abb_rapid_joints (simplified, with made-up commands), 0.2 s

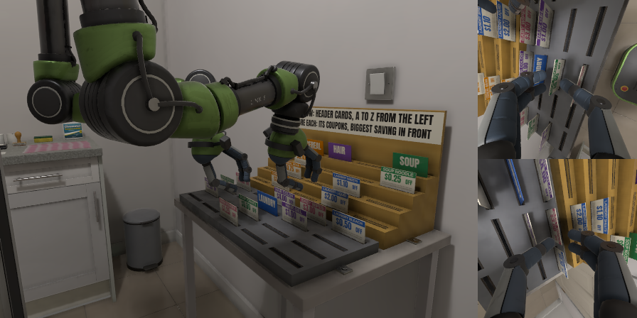R joints -13 0 102 12 -107 15, 513 -99 107, 54 14 -83, 84 -10 53, 20, tips 0 -13 146, 12 24 146, -12 24 146. L joints -34 -11 111 13 -101 36, 396 6 97, 53 -15 -83, -84 -9 -53, 20, tips 0 12 145, 12 -25 146, -12 -25 146. Torso joints 791. Base. Camera 23 -637 305, 50 84 -20, 86 -51 -1
T_ROB_R: MoveAbsJ [-12.7,-0.2,102.3,11.6,-106.7,15.2], v10, fine, tool0;
T_ROB_R: g_MoveTo 20.0;
T_ROB_R: Set_thumb [0.0,-12.6,145.8];
T_ROB_R: Set_index [11.5,24.4,146.2];
T_ROB_R: Set_middle [-11.5,24.4,146.4];
T_ROB_L: MoveAbsJ [-34.4,-10.9,111.3,12.8,-100.9,36.0], v10, fine, tool0;
T_ROB_L: g_MoveTo 20.0;
T_ROB_L: Set_thumb [0.0,12.4,145.4];
T_ROB_L: Set_index [11.5,-24.7,146.5];
T_ROB_L: Set_middle [-11.5,-24.6,146.4];
Set_torso [791.4];
Set_base [0.0,0.0,0.0];

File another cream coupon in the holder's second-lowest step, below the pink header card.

T_ROB_R: MoveAbsJ [-14.8,-3.4,97.7,11.8,-99.1,15.8], v300, fine, tool0;
T_ROB_R: Set_thumb [0.0,-13.0,146.0];
T_ROB_R: Set_index [11.5,24.3,146.2];
T_ROB_R: Set_middle [-11.5,25.2,146.6];
T_ROB_L: MoveAbsJ [-34.9,-14.8,108.3,12.9,-94.4,35.1], v200, fine, tool0;
T_ROB_L: Set_thumb [0.0,11.8,145.7];
T_ROB_L: Set_index [11.5,-25.1,146.5];
T_ROB_L: Set_middle [-11.5,-24.2,146.4];
Set_base [-0.2,-0.1,0.0];
